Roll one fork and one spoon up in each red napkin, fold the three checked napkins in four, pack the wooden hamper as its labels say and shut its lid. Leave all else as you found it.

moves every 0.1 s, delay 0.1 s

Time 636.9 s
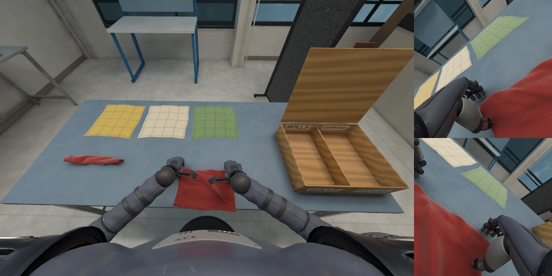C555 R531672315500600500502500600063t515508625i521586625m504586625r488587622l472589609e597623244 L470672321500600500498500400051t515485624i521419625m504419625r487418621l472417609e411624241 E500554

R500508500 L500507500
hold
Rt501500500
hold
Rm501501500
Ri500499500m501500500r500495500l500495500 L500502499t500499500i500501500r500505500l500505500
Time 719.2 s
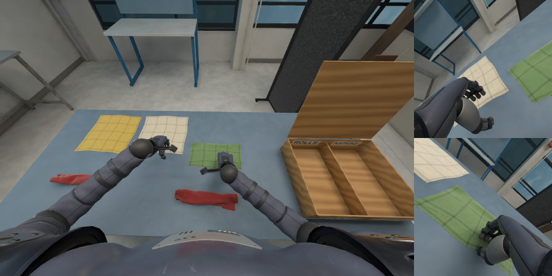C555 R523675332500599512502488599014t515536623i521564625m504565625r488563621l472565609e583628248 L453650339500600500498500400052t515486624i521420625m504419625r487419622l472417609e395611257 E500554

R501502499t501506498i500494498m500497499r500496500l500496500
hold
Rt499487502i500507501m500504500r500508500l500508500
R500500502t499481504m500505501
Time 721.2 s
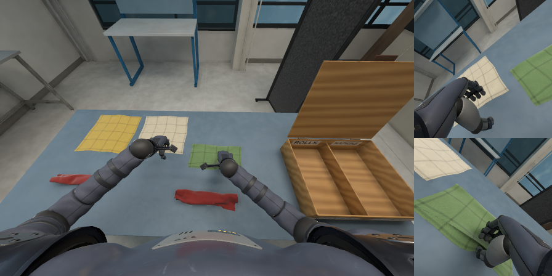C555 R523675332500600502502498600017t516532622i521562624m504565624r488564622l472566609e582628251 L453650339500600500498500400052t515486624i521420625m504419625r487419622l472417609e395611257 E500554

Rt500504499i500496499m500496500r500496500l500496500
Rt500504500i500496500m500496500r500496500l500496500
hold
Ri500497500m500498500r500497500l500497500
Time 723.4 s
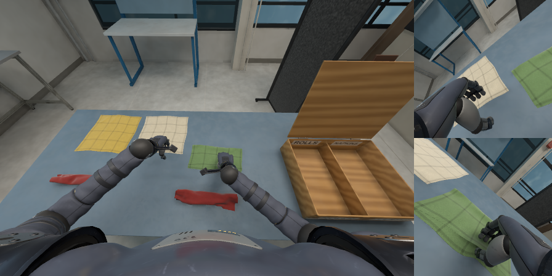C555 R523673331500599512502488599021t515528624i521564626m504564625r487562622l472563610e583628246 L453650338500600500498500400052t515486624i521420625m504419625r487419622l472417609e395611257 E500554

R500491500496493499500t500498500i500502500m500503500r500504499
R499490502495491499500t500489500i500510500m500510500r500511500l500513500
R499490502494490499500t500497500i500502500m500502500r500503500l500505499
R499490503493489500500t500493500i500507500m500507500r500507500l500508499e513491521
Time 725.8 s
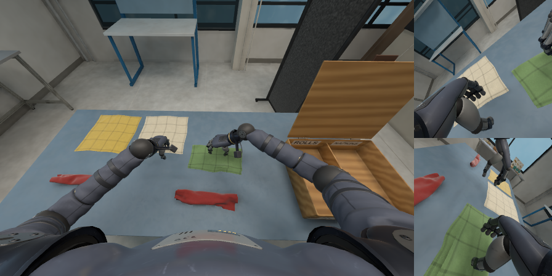C555 R519661342500600500403500522062t515509625i521585626m504585625r487586621l473588609e600604284 L453650338500600500498500400052t515486624i521420625m504419625r487419622l472417609e395611257 E500554

R500500502500488500500t500499500m500501500r500501500l500501500
R499499502500489500500
R499500501500491500500
R500500500500495500500
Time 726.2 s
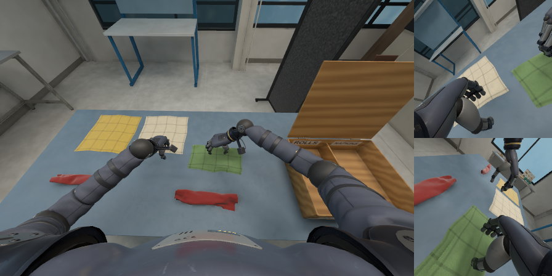C555 R519661343500600500400500505063t515508625i521585626m504586625r487586621l473589609e597603288 L453650338500600500498500400052t515486624i521420625m504419625r487419622l472417609e395611257 E500554

hold
hold
R498505500500502500500
R496511499500504500500
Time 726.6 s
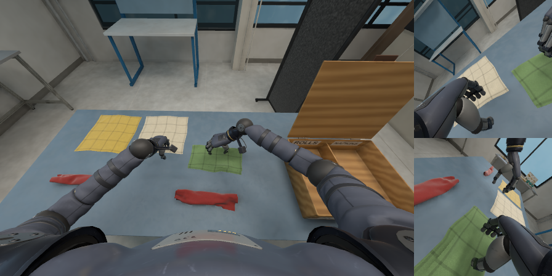C555 R519662343500600500400500502063t515508625i521585626m504586625r487586621l473589609e596603288 L453650338500600500498500400052t515486624i521420625m504419625r487419622l472417609e395611257 E500554

R495516498500506500500
R496517498500507500500
R497519498500506500500
R499518499500504501500
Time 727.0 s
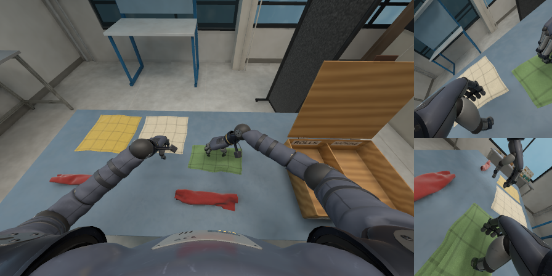C555 R517668343500600500401500511063t515508625i521585626m504586625r487586621l473589609e595606287 L453650338500600500498500400052t515486624i521420625m504419625r487419622l472417609e395611257 E500554

R500517500
R500513501
R500508500
hold
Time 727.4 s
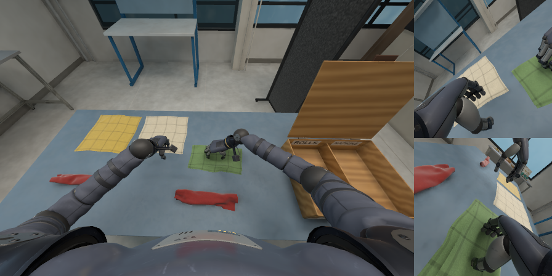C555 R517675343499600500401499513063t515507624i521585626m504586625r487586621l473589609e592608285 L453650338500600500498500400052t515486624i521420625m504419625r487419622l472417609e395611257 E500554

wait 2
Rt500503500i500498500m500497500r500497500l500497500
Rt500507500m500498500r500494500l500494500
Rt501514500i500494500m500496500
Rt501519498i499491499m500495499r500496500l500496500
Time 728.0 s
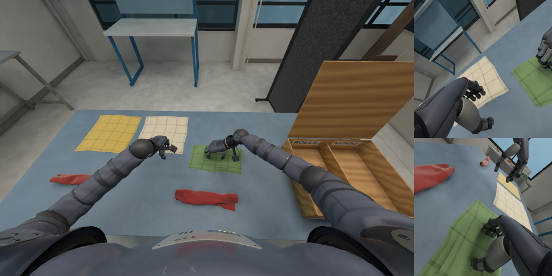C555 R517675343499600500401499513061t515509624i521584626m504584625r487584621l473585609e592608285 L453650339500600500498500400052t515486624i521420625m504419625r487419622l472417609e395611257 E500554

Rt501517498i499491499m500494499r500496500l500496500
R500503499500500500500t501512498i500492499m500493500r500493500l500493500
Rt500504500m500494500r500492500l500493500
R501502499t500499500m500495500r500493500l500493500
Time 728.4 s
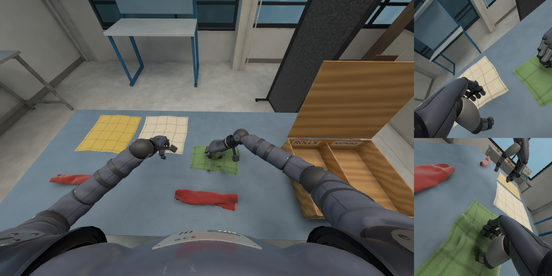C555 R517675343499600500401499513036t516526623i520576625m504579624r487578622l473580609e592608285 L453650339500600500498500400052t515486624i521420625m504419625r487419622l472417609e395611257 E500554

Rr500495500
Rt500496501i500500501m500499501r500499500l500499500
Rt499492502i500503501m500503501r500505500l500505500
Rt499490502i500505501m500504501r500508500l500507500
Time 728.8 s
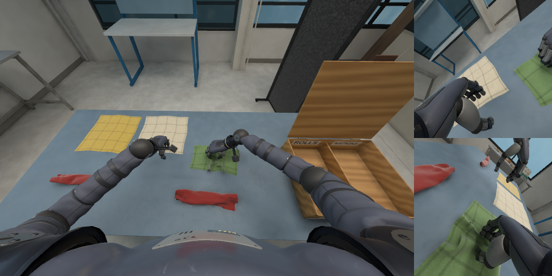C555 R517675343499600500401499513031t516527623i521572625m504573625r487570622l472572609e592608285 L453650339500600500498500400052t515486624i521420625m504419625r487419622l472417609e395611257 E500554

Rt500491501i500506500m500504500l500506500
Rt500491500m500503500
Rt500493500i500503500
Rt500494500i500501500
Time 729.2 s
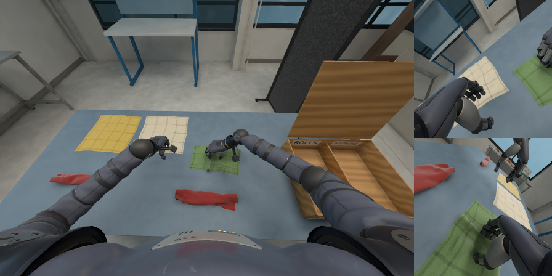C555 R517675343499600500401499513044t515519624i521577625m504577625r487578622l472579609e592608285 L453650339500600500498500400052t515486624i521420625m504419625r487419622l472417609e395611257 E500554

Rt500500501i500497500m500497500r500497500l500498500
Rt501507500m500499500r500495500l500495500
Rt501514498i500494499m500497499
Rt501520496i500492499m500496499r500497500l500497500
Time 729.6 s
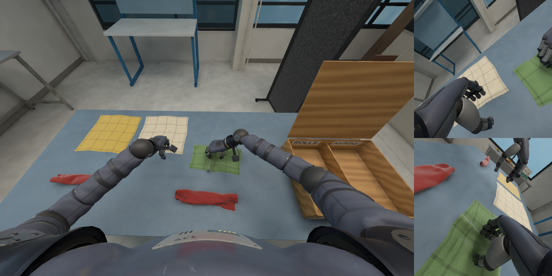C555 R517674343500600500401500513045t515516625i521576625m504576625r487575622l472577609e592608285 L453650339500600500498500400052t515486624i521420625m504419625r487419622l472417609e395611257 E500554

Rt501516497i500492499m500495499r500497500l500497500
Rt501511498i500493499m500495500r500496500l500496500
Rt500506499i500494499m500495500r500495500l500495500
Rt500505499i500495499m500495500r500495500l500495500
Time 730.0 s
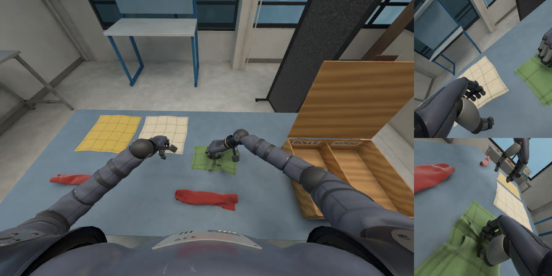C555 R517675343499600500401499513018t516536621i521568624m504571624r487571622l472572609e592608285 L453650338500600500498500400052t515486624i521420625m504419625r487419622l472417609e395611257 E500554

Rt500504499i500495500m500496500r500496500l500496500
R501501500t500504499i500496500m500497500r500496500l500497500
R501501500500500500500t500504500i500496500m500497500r500497500l500497500
Rt500504500m500497500r500497500l500497500
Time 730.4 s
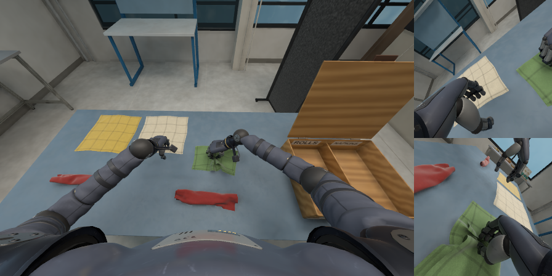C555 R517675343499600500401499513009t516540620i521562624m504565624r487565622l472567609e592608285 L453650339500600500498500400052t515486624i521420625m504419625r487419622l472417609e395611257 E500554

Rt500504499i500496499m500497500r500497500l500497500
Rt500504499i500495499m500496500r500497500l500497500
Rt500504499r500497500l501497500
Rt500504499r500497500
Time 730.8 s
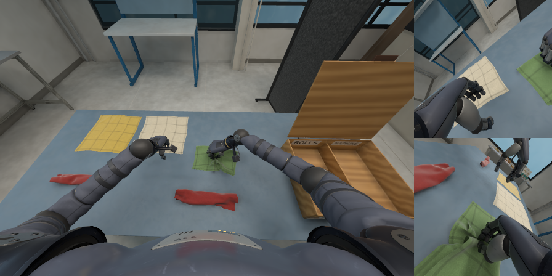C555 R517675343499600500401499513003t516543620i521560624m504562624r487561622l472563609e592609285 L453650339500600500498500400052t515486624i521420625m504419625r487419622l472417609e395611257 E500554

Rt501505498i500495499m500497499l500498500
Rr500498500l500498500
Rt500506498
hold
Ri499495498r500499500l500499500
Ri499494498m500497499
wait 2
R501501500
R501500500r500499500
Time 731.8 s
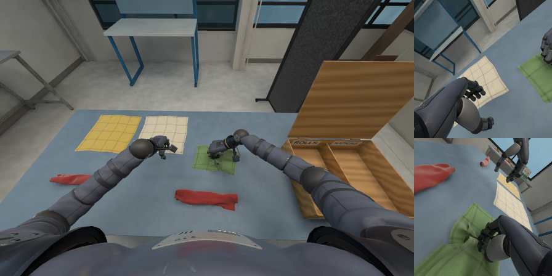C555 R517675343499600500401499513001t516543621i521559624m504560624r487558622l472559609e592608285 L453650339500600500498500400052t515486624i521420625m504419625r487419622l472417609e395611257 E500554

R501499500
R500499500
Rt501507498
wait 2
Rr500499500l500499500
R500499500t501507497i500493498m501497499
R500494500
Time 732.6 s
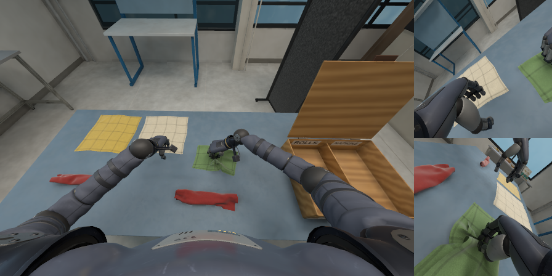C555 R517674343499600500401499513001t516544621i521559624m504559624r487557622l472558609e592608285 L453650338500600500498500400052t515486624i521420625m504419625r487419622l472417609e395611257 E500554

R500489500
R500485500
R500482500m500497500
R500481500
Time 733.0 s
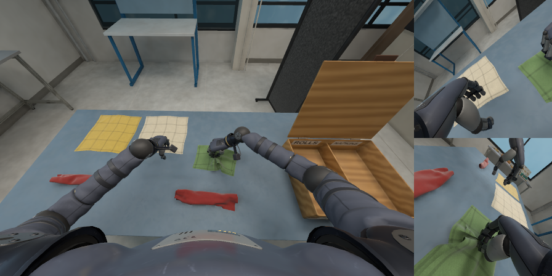C555 R517670342499600500401499513000t516543621i521559624m504559624r487556622l472558609e594607285 L453650338500600500498500400052t515486624i521420625m504419625r487419622l472417609e395611257 E500554

R500481500t500508497r500499500e508492504
R500484500l500499500e507492504
R500487500i500493498
R500492500
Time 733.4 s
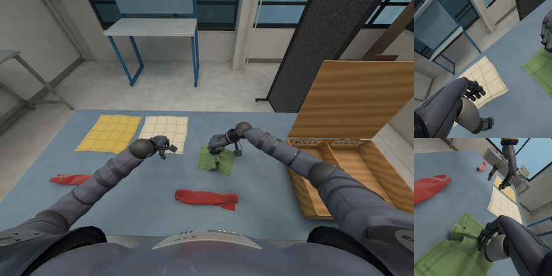C555 R517662343499600500401499513000t516543622i521559624m504558625r487555622l472557609e597604287 L453650338500600500498500400052t515486624i521420625m504419625r487419622l472417609e395611257 E500554

Rm500497499r500499500
Rt500509497i499493498
hold
Ri499492498l500499500
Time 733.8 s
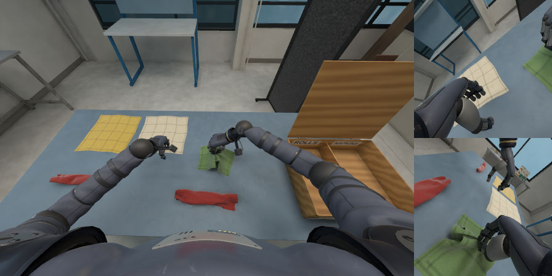C555 R517660343499600500401499513000t516543622i521558625m504558625r487555622l472557609e597603287 L453650338500600500498500400052t515486624i521420625m504419625r487419622l472417609e395611257 E500554

Rt501510496m500496498r500499500
Rl500499500
Rl500499500
Ri500491497m500496499
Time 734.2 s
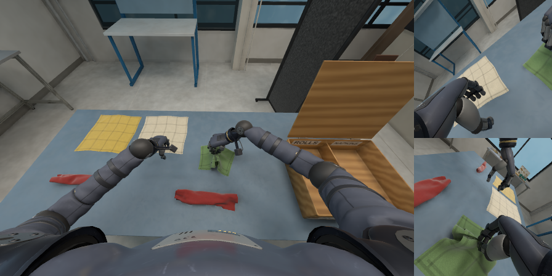C555 R517661343499600500401499513000t516543622i520558625m504557624r487554622l472556609e597603287 L453650338500600500498500400052t515486624i521420625m504419625r487419622l472417609e395611257 E500554

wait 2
Rr500499500
hold
Rt500511496
hold
Rl500499500
hold
R500502499
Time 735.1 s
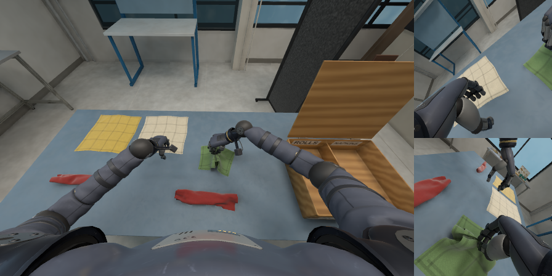C555 R517661343499600500401499513000t516543622i521558625m504557625r487553622l472555609e597603287 L453650338500600500498500400052t515486624i521420625m504419625r487419622l472417609e395611257 E500554

R500506500500500501500m500496498
R500511500
R500513500
R500514500
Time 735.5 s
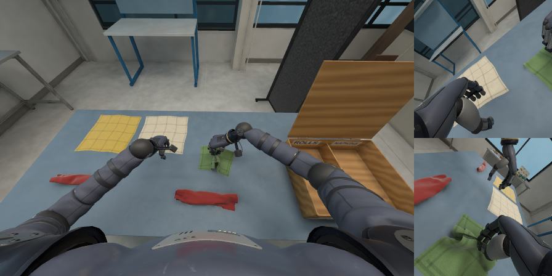C555 R517664343498600500401498513000t516543622i521558625m504557625r487553622l472554609e597604287 L453650338500600500498500400052t515486624i521420625m504419625r487419622l472417609e395611257 E500554

R500515500500500501500
R500515499
R500515499
R501514500501500500500
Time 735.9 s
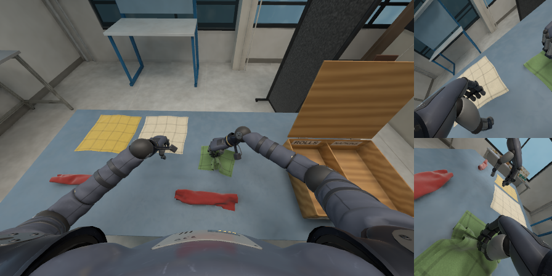C555 R517670342497600500401498513000t516543622i521558625m504557625r487553622l472554609e595607285 L453650338500600500498500400052t515486624i521420625m504419625r487419622l472417609e395611257 E500554

R500511500
R500508500t500509497i500492497m501497499r500501500l500501500
R499505500t500502499i500495498m501498499r500503500l500503500
R500504499499500499500t499487502i500506500m500508500r501508499l500512500
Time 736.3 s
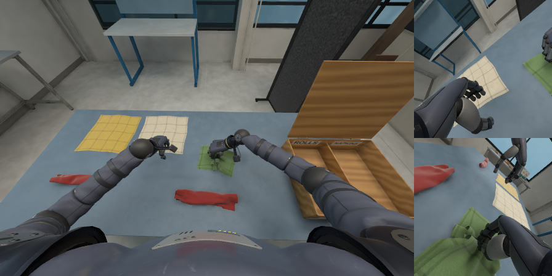C555 R517674343497600501401497513000t516543623i521558625m504557625r487553622l472555609e593608285 L453650339500600500498500400052t515486624i521420625m504419625r487419622l472417609e395611257 E500554

R501504499499500498500t499485502i500508500
Rt499485502i500509501m500509501r500509500l500509500
Rt499483501i500513501m500512501r500510501l500507500
Rt499485500i500512500m500511501r500510500l501507500
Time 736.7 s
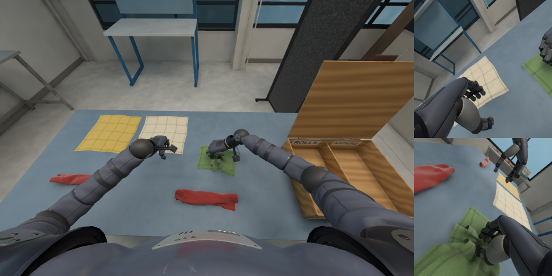C555 R517674343498600500401498513020t515530624i521564625m504565625r488563621l472567609e593608285 L453650339500600500498500400052t515486624i521420625m504419625r487419622l472417609e395611257 E500554

Rt500483500i499515500m500515501r500511500l500508500
Rt500488499r500507500l500507500
Rt501489499i499511500m500513500r500508500l500508500
Rt501488498i500512499m500514499r500509500l500510500
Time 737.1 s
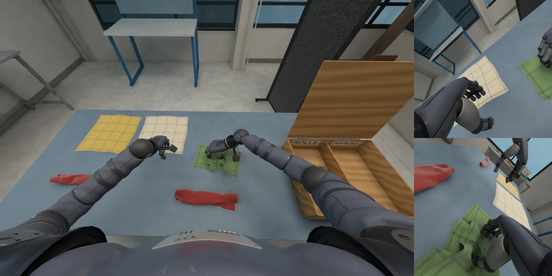C555 R517674343498600501401498513052t515512624i520580625m504578625r488575622l472577610e593608285 L453650339500600500498500400052t515486624i521420625m504419625r487419622l472417609e395611257 E500554

Rt500492500i500513499m500517499r500510500l501510500
Rt500493500i501514498m500516499r500511500l500509499
Rt500487501i501515499m500521499r500515500l500512496
R500502500500500499500t500485500i501506501m500510500r500513500l500510496
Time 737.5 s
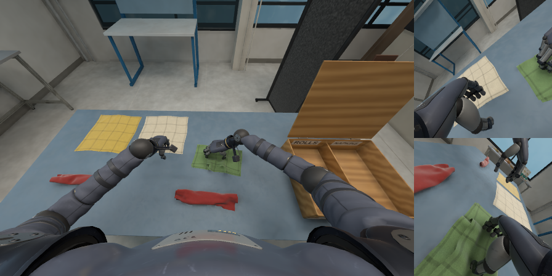C555 R517675343499600500401499513081t515502623i521597624m504598624r488589622l472590609e593608285 L453650339500600500498500400052t515486624i521420625m504419625r487419622l472417609e395611257 E500554

R501502500t500488499i500499502m500499502
Rm500493502
Rt500502501i500496501m500497502r500497500l500498501
Rt500513503i500494501m500496501r500496500
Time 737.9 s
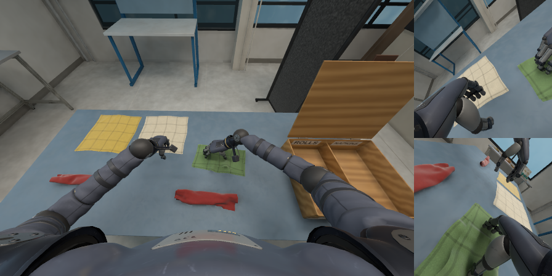C555 R517675343499600501401499513096t515488623i521600625m504603625r488599622l472599605e592608285 L453650338500600500498500400052t515486624i521420625m504419625r487419622l472417609e395611257 E500554

Rt500520504i500491501m500495501
Rt500520503i500491501m500494500
Rm500496500
Rt501508501i500499500m500499500r500501500
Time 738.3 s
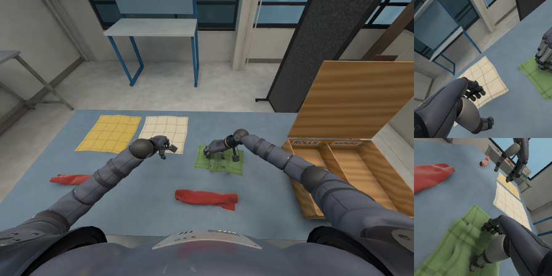C555 R517674343499600501401499514079t514501626i521591626m504599626r488596622l472596606e593608286 L453650339500600500498500400052t515486624i521420625m504419625r487419622l472417609e395611257 E500554

Rt501495499i500507500m500504500r500505500l500503498
Rt501486497i500511499m500507500r500508500l500506497
Rt501484497i500513498m500507500r500508500l500507496
Rt501486497i500511498
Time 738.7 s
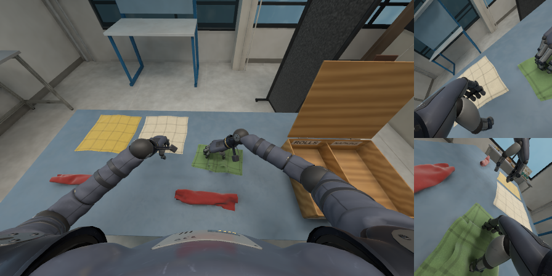C555 R517674343500600501401500513088t514497625i521598626m504602625r488602622l473599605e593608286 L453650339500600500498500400052t515486624i521420625m504419625r487419622l472417609e395611257 E500554

Rt501491498i500507498
Rt500498500i500501500
Rt500502501m500501500
R500502499499500499500i500498501
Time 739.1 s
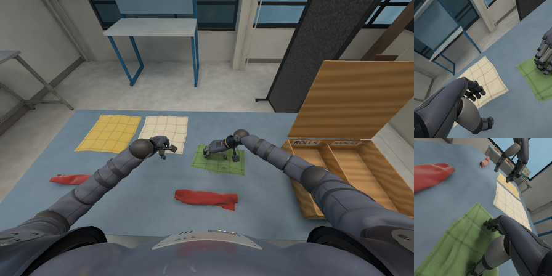C555 R517675343499600501401499513096t515486622i521606624m504605625r488605622l473600604e592608285 L453650339500600500498500400052t515486624i521420625m504419625r487419622l472417609e395611257 E500554

hold
Ri500499500
Rm501500500
hold
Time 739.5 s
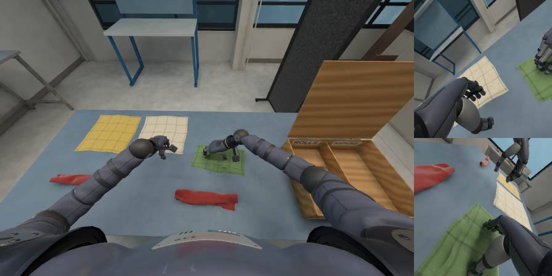C555 R517675343499600500401499514096t515489623i521602625m504606625r488605622l473600604e592608285 L453650339500600500498500400052t515486624i521420625m504419625r487419622l472417609e395611257 E500554

hold
R501496500i500505498 L503500498500503500500t500501500r500499500
R501491499 L506501497500506500500
R500487500 L507501496500509500500
R500487500t500501500i500502499m500498500r500499500l499502499 L508501495500510500500
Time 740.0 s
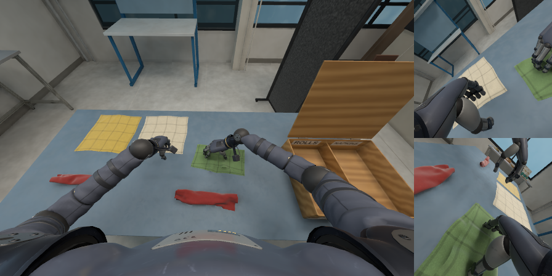C555 R517673342500600500401500514096t515489623i521601626m505606625r488605622l473600604e593608285 L454650338500600500494500400053t515487624i521420625m504419625r487419622l472417609e395611257 E500554

R501491502500501500500 L509501495500510500500
R501496504t500504501i500499500m499496500r500497500l499499500 L510501495500511500500i500499500
R503498508500502500500t500506501i500502499m499499500r500496500 L510501495500512500500
R505499511500502500500t500511503i500501500m500498501r500495500l500499501 L511501495500513500500
